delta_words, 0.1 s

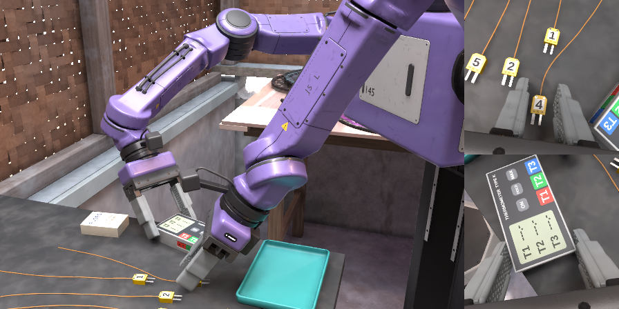R -109 417 746, 41 79 -46, -74 0 -67, 69. L -64 417 601, -58 82 1, 3 0 100, 30. Camera 437, 0 36 93, 100 0 0

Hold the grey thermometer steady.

R right 0 close 9 L right 0 tipaway 0
